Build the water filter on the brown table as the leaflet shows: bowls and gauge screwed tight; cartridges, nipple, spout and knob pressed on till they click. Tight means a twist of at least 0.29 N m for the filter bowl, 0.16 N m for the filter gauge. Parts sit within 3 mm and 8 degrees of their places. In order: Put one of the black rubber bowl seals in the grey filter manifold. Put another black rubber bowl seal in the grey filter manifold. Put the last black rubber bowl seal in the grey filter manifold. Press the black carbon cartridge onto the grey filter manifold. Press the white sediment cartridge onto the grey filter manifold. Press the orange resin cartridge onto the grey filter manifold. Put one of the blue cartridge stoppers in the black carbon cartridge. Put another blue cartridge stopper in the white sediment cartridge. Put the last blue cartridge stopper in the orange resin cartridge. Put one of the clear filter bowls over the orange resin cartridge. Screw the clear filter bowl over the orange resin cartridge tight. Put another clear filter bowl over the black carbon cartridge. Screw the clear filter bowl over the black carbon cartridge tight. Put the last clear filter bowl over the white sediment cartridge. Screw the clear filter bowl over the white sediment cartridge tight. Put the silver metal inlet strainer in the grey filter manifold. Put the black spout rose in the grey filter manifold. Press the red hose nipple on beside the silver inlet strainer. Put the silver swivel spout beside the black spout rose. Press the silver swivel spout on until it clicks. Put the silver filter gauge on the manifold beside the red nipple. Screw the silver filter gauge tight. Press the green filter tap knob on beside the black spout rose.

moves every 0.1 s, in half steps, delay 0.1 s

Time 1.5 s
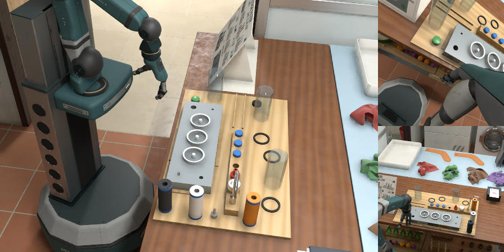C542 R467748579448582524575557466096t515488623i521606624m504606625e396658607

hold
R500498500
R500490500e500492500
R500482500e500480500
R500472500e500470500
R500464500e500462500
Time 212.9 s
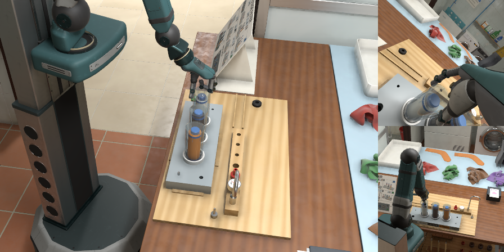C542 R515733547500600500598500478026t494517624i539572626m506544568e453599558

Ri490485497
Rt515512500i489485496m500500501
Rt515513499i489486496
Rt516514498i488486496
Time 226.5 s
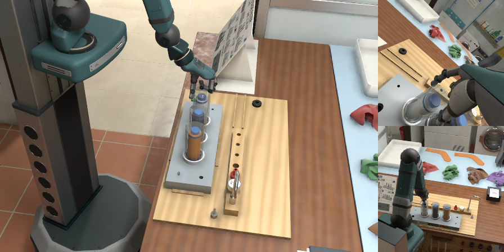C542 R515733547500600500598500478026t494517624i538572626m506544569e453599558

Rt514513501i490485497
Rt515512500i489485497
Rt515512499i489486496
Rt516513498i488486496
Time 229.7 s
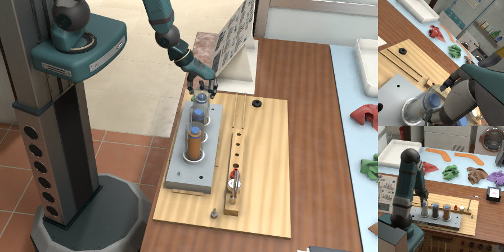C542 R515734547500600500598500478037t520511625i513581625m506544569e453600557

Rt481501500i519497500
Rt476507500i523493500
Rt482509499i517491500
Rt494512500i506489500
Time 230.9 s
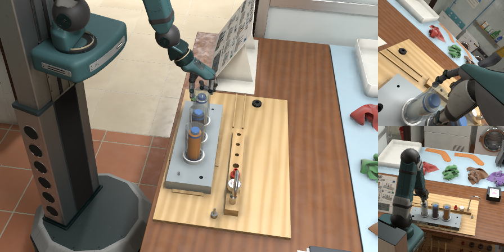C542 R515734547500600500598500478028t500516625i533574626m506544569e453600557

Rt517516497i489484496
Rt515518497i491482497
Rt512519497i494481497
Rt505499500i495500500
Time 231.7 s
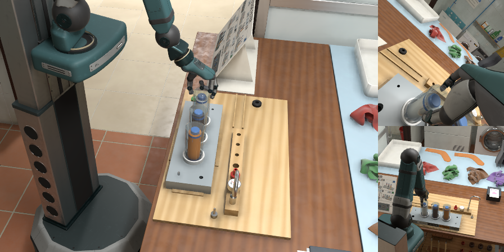C542 R515734547500600500598500478039t519509625i513582626m506544569e453600557

Rt477505500i522495500
Rt478509499i521492500
Rt489511499i511490499
Rt501515501i499486499
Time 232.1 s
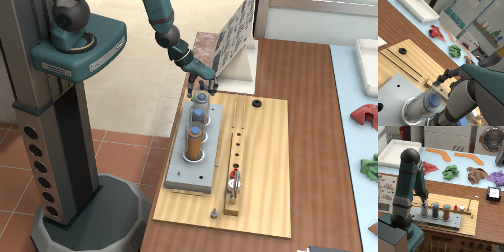C542 R515734547500600500598500478036t497511625i535579626m506544569e453600557

Rt509518500i491483497
Rt514514501i490484497
Rt514513501i490485497
Rt515512500i490485497
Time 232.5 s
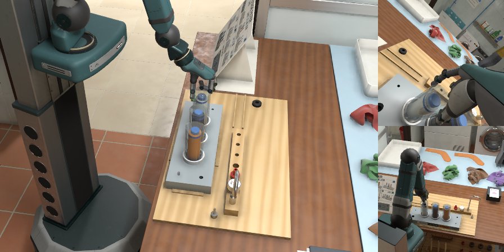C542 R515734547500600500598500478024t495519625i537572625m506544569e453600557

Rt515513499i489486496
Rt516513498i488486496
Rt517514498i488485496
R498500499t516516497i488484496
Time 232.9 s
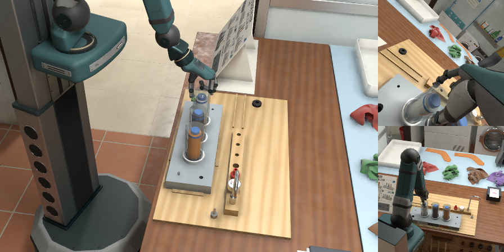C542 R515734547500600500598500478030t503515625i531575626m506544569e453600557

Rt515518497i490483497
Rt512519497i492482497
Rt506500500i494500500
Rt503497500i497501500
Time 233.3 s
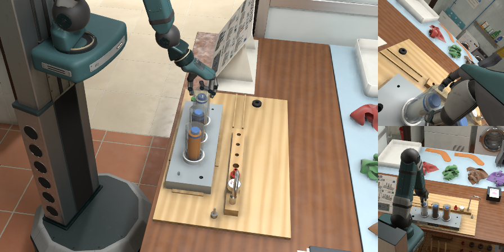C542 R515734547500600500598500478035t517512625i516579625m506544569e454600557

Rt501495500i499503500
Rt498496500i503502500
Rt489498500i511501500
Rt480503500i520497500
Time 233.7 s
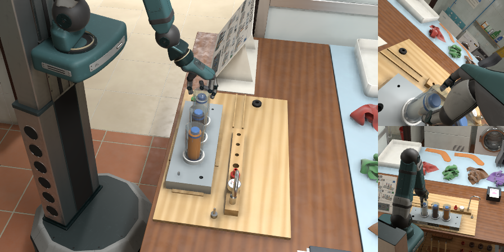C542 R515734547500600500598500478040t519508625i513582625m506544569e453600557

Rt476508499i522493500
Rt483510499i515491500
Rt496513500i504488499
Rt507517501i494484498
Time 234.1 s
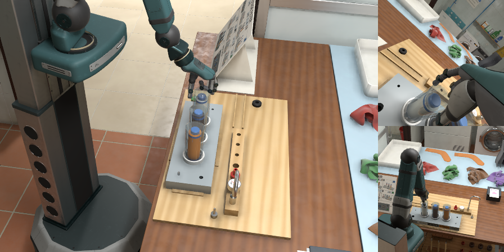C542 R515734547500600500598500478032t494513624i537577626m506544569e453600557

Rt511519500i490482497
Rt514513501i490485497
Rt514512500
Rt515512500i489486497
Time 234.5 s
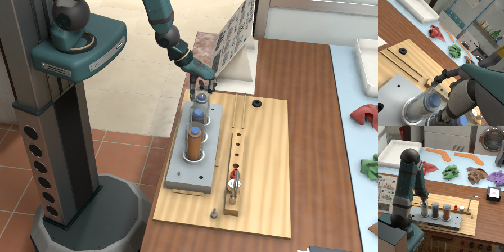C542 R515734547500600500598500478024t495520625i537572626m506544569e453600557

Rt516513499i488486496
Rt517514498i488486496
Rt517515497i488485496
Rt516517497i489483496
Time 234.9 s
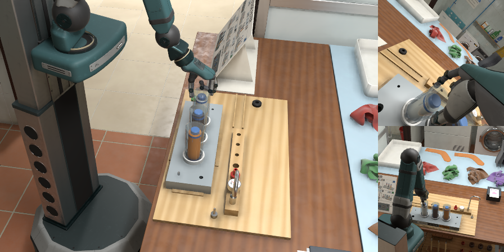C542 R515734547500600500598500478031t504514625i528576626m506544569e453600558

Rt514518497i491482497
Rt511519497
Rt504499500i497501500
Rt501495500i499503500
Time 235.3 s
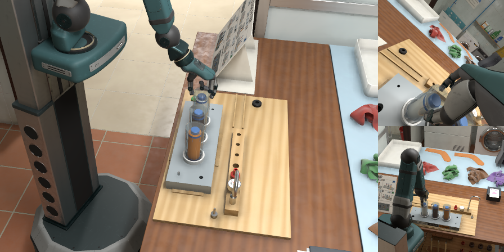C542 R515734547500600500598500478034t519513625i514579626m506544569e454600557

Rt499495500i500504500
Rt492496500i507502500
Rt483501500i517498500
Rt477506500i523494500
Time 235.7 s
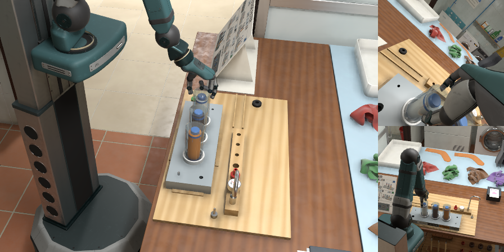C542 R515734547500600500598500478041t518508625i515583626m506544569e453600557

Rt479509499i519492500
Rt491511500i509490500
Rt503516500i497485498
Rt510519501i491482497
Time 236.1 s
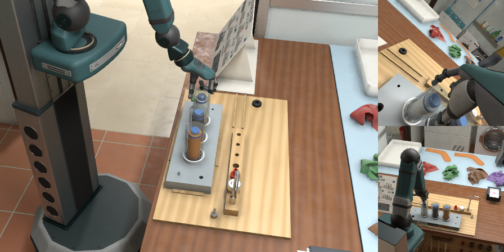C542 R515734547500600500598500478030t493515624i539575626m506544569e453600557

Rt514514501i490485497
Rt514512501
R501500498t515512500i489486497
Rt515513499i489486496
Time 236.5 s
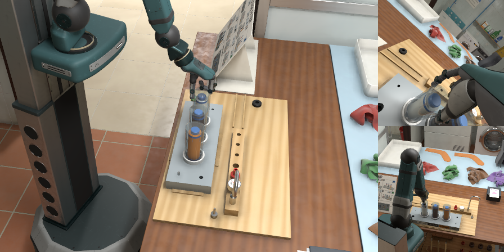C542 R515734547500600500598500478025t497518625i536572626m506544569e453600557

Rt516514498i488486496
R498500499t516515497i488485496
Rt516516497i488484496
Rt515517497i491483497
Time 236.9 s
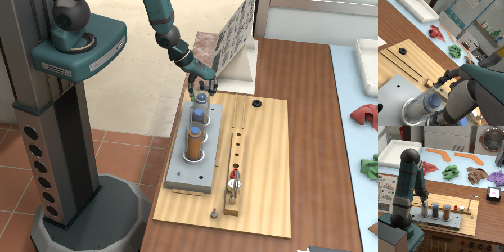C542 R515734547500600500598500478032t507514625i526577626m506544569e454600557

Rt512519497i493482497
Rt505499500i495500500
Rt502496500i497502500
Rt500495500i499504500
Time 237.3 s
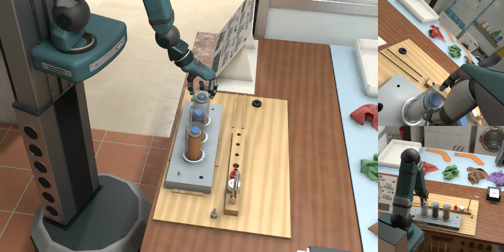C542 R515734547500600500598500478034t520513625i513579626m506544569e454600557

Rt495496500i504503500
Rt486499500i513500500
Rt478504500i521495500
Rt478508499i522492500
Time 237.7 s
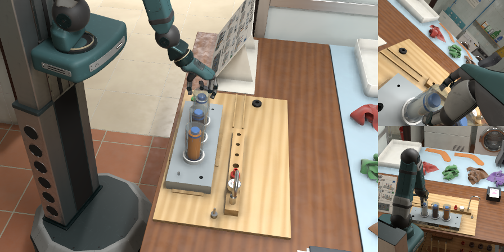C542 R515734547500600500598500478041t514508625i518583626m506544569e453600557

Rt486510499i513491499
Rt499514500i502487499
Rt508518501i493483498
Rt511518500i490482497
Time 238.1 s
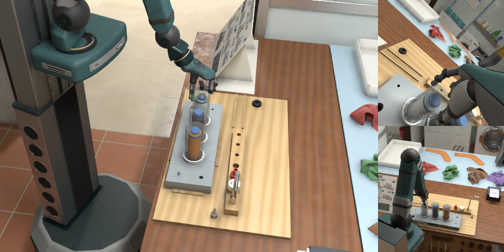C542 R515734547500600500598500478026t494517624i538573625m506544569e453600557

Rt514512501i490485497
Rt515512500
Rt516511499i489486496
Rt516512499i488486496
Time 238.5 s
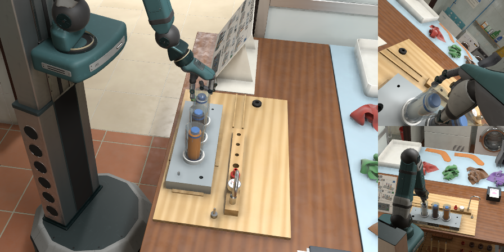C542 R515734547500600500598500478025t497518625i536572626m506544569e454600557

Rt517513498i487486496
R498500499t517515497i488485496
Rt517517497i490484496
Rt514518497i492482497
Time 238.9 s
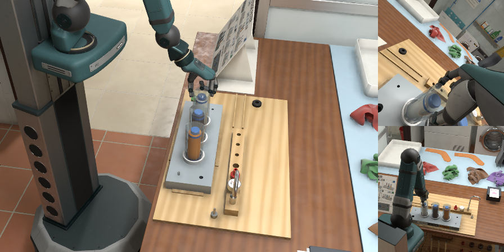C542 R515734547500600500598500478033t508513625i524577626m506544569e454600557

Rt511519497
Rt504498500i496501500
Rt501495500i498504500
Rt498495500i501504500
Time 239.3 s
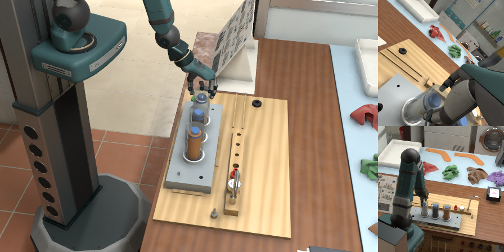C542 R515734547500600500598500478034t519512625i513579626m506544569e454600557

Rt490497500i509502500
Rt481501500i519498500
Rt477507500i523493500
Rt482509499i517491500
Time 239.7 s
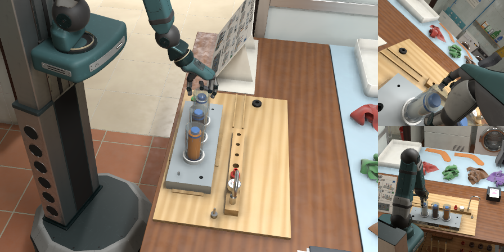C542 R515734547500600500598500478041t510508625i522582626m506544569e454600557

Rt494512500i506489499
Rt505516501i496485498
Rt511519500i491482497
Rt514514501i491485497
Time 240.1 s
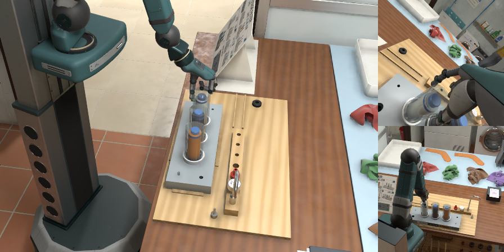C542 R515734547500600500598500478025t494518625i538572625m506544569e454600557

Rt514512500i490486497
Rt515512500i489486497
Rt515512499i488486496
Rt516513498i488486496
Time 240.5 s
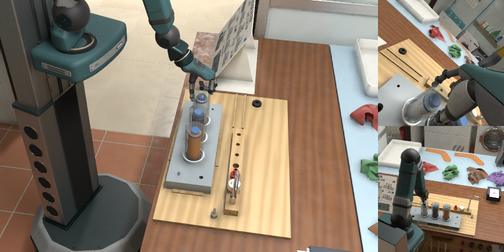C542 R515734547500600500598500478027t499517625i534573626m506544569e454600557

Rt517515497i488485496
R498500499t516516497i489484496
Rt515518497i491483497
Rt512519497i494482497
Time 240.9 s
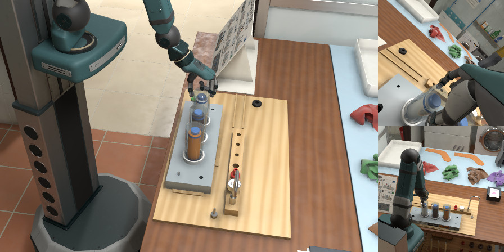C542 R515734547500600500598500478034t511513625i522578626m506544569e454600557

Rt505499500i496500500
Rt502496500i498503500
Rt500495500i499504500
Rt494496500i505503500
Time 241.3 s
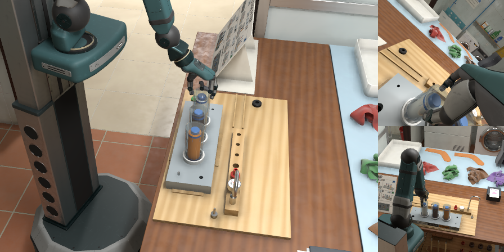C542 R515734547500600500598500478037t519511625i513581625m506544569e454600557

Rt485499500i515499500
Rt477505500i522495500
Rt478509499i521492500
Rt488511500i511490500
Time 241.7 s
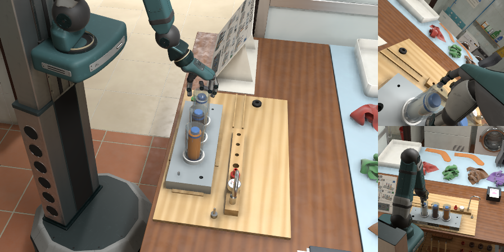C542 R515734547500600500598500478040t505508625i527581626m506544569e454600557

Rt501515500i500486499
Rt510518500i492482497
Rt514513501i490484497
Rt514512501
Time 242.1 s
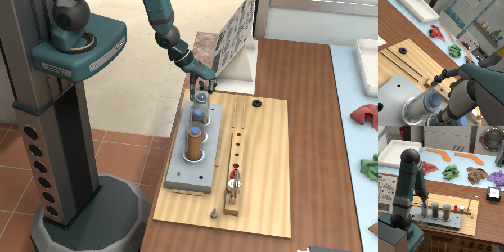C542 R515734547500600500598500478023t495520624i538571626m506544569e454600557

Rt514512501i489486497
Rt515512499i489486496
Rt516513499i488486496
Rt517514498i488485496
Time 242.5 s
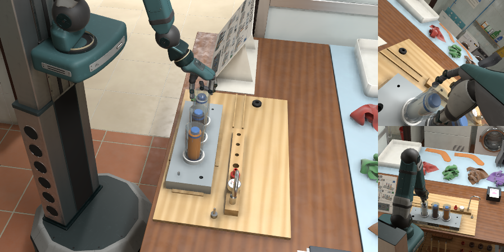C542 R515734547500600500598500478028t501516625i532575626m506544569e454600557

Rt517515497i488484496
Rt516517497i490483496
Rt513518497i492482497
Rt506500500i494500500
